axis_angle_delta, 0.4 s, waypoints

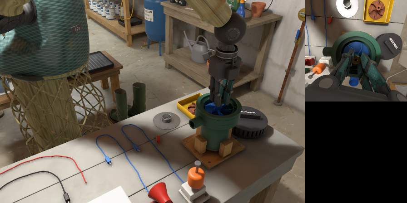R 830 -55 223, 0 1 -100, 69 72 1, 21. Camera 954 -755 688, -39 72 -57, 89 46 -3

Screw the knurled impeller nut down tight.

position: -0.1 -0.1 0.0; rotation: -0.01 0.00 -1.00 48.0; gripper: 0.0
